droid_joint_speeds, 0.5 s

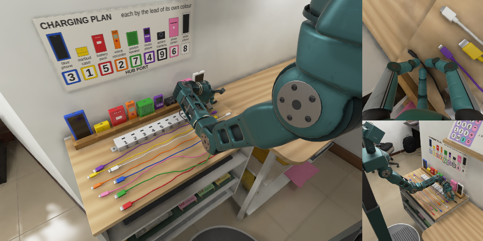R joints 10 30 69 -70 -74 -104, 566 -263 18, 9 -54 -84, -14 82 -55, 13, tips 0 -15 153, 13 7 151, -13 7 151. Torso joints 632. Base. Camera 10 283 592, 61 -42 -67, -55 -83 1

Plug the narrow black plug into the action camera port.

[0.00, 0.00, 0.05, 0.01, -0.02, -0.04, 0.89, 0.000, 0.000, 0.000, 0.001, 0.000, 0.003, 0.000, 0.000, 0.000, 0.000, 0.000, 0.000, 0.000]
